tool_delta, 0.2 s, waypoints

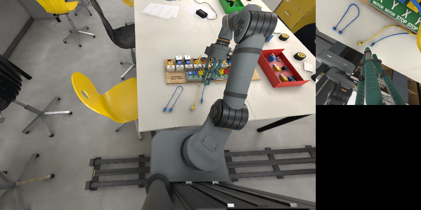R 277 582 443, -22 81 -54, 28 58 76, 25. Base. Head 0 63. Camera 699, 0 89 45, 100 0 0

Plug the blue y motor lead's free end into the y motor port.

R491512531513492490500
